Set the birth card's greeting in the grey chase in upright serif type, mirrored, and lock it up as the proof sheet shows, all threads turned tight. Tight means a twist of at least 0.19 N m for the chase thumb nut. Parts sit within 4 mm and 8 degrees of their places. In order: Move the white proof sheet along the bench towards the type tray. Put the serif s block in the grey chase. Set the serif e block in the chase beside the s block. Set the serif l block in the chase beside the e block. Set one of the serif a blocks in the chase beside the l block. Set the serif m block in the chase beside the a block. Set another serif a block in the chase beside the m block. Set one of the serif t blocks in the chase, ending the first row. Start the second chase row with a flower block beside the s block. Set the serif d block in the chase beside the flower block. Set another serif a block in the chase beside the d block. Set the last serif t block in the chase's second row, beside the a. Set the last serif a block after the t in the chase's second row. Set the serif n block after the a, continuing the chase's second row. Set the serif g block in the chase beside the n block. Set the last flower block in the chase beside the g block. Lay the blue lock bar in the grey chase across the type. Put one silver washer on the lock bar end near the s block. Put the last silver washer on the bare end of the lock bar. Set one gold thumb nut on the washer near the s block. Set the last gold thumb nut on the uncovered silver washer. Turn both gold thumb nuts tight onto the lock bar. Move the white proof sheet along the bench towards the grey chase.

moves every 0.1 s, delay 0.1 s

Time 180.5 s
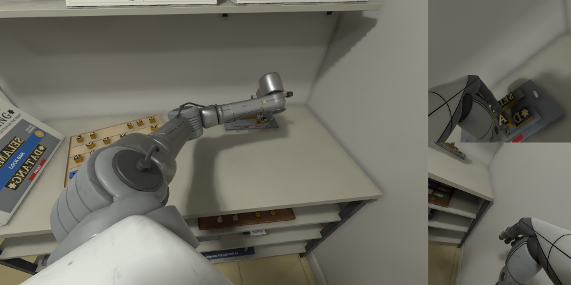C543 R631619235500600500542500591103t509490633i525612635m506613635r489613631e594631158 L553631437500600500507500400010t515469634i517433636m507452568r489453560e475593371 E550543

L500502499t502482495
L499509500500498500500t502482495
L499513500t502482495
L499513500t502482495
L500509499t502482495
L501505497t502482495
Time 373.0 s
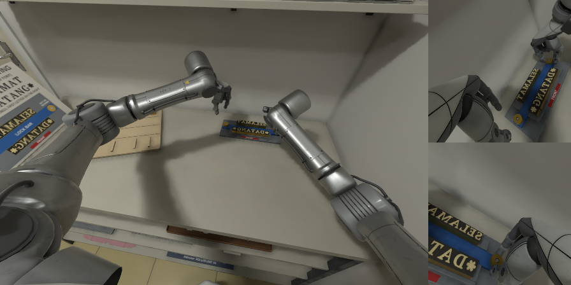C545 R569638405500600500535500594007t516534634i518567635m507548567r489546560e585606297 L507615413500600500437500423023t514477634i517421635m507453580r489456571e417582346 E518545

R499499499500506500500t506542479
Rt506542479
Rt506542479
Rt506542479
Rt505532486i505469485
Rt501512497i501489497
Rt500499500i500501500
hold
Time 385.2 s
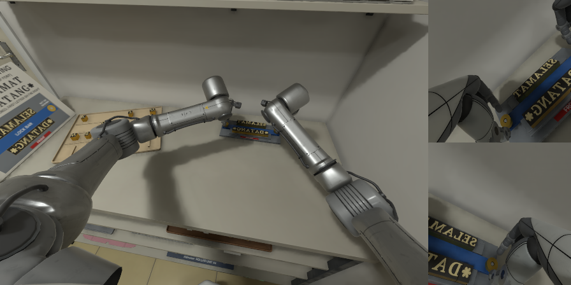C545 R569633405500600500541500591017t515527634i516574636m507547581r489543572e582605299 L513634416499600500465500406017t515473635i516425636m507453580r489456572e429594345 E518545

R500509499 L501509500
R500506498 L501506498
R501503498 L500503498
hold
L500500499
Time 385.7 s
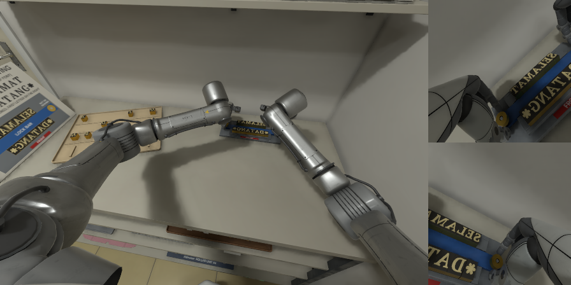C545 R569638405500600500541500591017t515527634i516574636m507547581r489543572e582607298 L513638417499600500465500406017t515473635i516425636m507453580r489456572e430596344 E518545

R500499499
hold
Rt500501500i500497499 Lt501496500i500504500
Rt501505501i500494500 Lt501493500i500507500
Rt501504500 Li500507500
Rt501505500i500495500 Lt501495500i500507500
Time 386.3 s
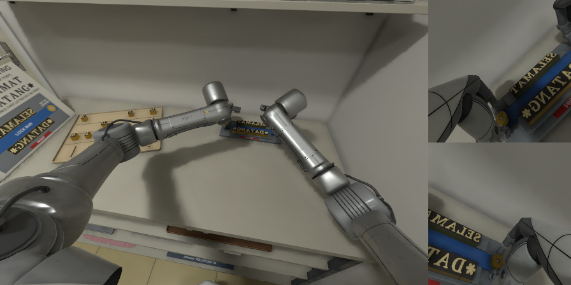C545 R569638405500600500541500591015t515528634i516572635m507547581r489543572e582607298 L513638417499600500465500406012t515470635i516428636m507453580r489456572e430596344 E518545

Rt500501500i501494500 Lt501492498i502511497m500500499r500500499
Rt501509498i502490497m500500499r500500499 Lt503475490i505527489m500500497r500500497
Rt503526491i505474490m500500497r500500497 Lt505460481i508541479m500500496
Rt505541481i507461479m500500496 Lt505456477i508544475r500500497
Rt506544478i507458476r500500497 L501498498500500499500t506456478i508544475m500500497r500500497
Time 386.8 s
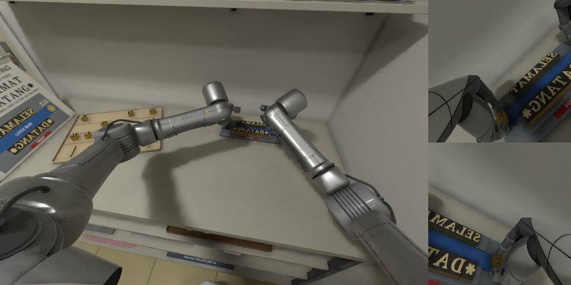C545 R569638405500600500541500591009t515532634i519567636m507547579r489543570e582607298 L512638417499600500465500406007t516466634i517432636m507453577r489456569e429596343 E518545

Rt506544478i506457475m500500497r500500497 Lt506457478m500500497r500500497
Rt506543478m500500497r500500497 Lt505458478m500500497r500500497
Rt506543478m500500497r500500497 Lt505458478m500500497r500499497
Rt506543479m500500497r500500497 Lt505458478m500500497r500499497
Rt506543479m500500497r500501497 Lt505458478m500500497r500499497
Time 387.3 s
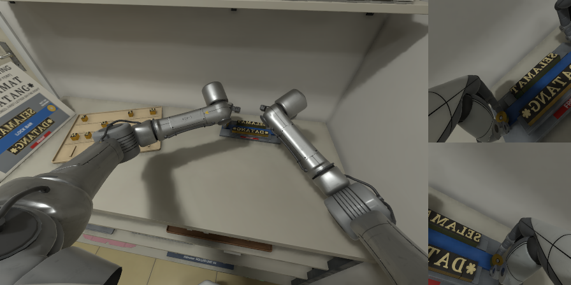C545 R569638405500600500541500591008t516533634i517567635m507547574r489544565e582607298 L513638417500600500465500406007t516465634i516431636m507453573r489456564e429596343 E518545

Rt506543478m500500497r500501497 Lt505458478m500500497r500499497
R500499499501500500500t506543478m500500497 Lt505458479m500500497
R500499499501503500500t506543478m500500497r500501498 L501498499500504500500t505458479m500499498r500499498
R500499499500507501500t506543478m500501497 L501498499500508500500t505458479m500499498r500499499
R500499499500508500500t506543479r499501499 L501498499500510500500t505458478m500499499
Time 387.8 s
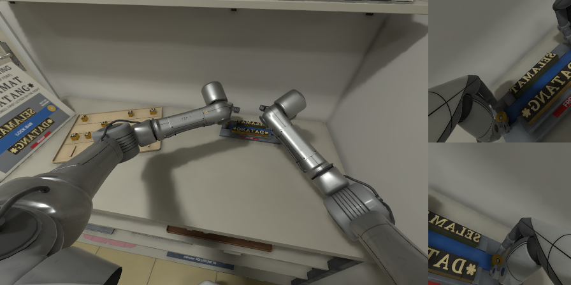C545 R569638405500600500544500590007t516533634i517567635m507547569r489545561e581607298 L513638417500600500462500408007t516465634i516431636m507452569r489454560e429596343 E518545

R500499499500508500500t506542479m500501499r499502499 L501498499500510500500t505458478m500499499
R500499499500509500500t506542479 L501498499500510500500t505458478
R500499499500509500500t506542479 L501498499500510500500t505458478i510545474
R500498499500509500500t505542479 L501498499500511500500t505458478
R500498499500509500500t506542479i508458476 L501498499500511500500t505458478
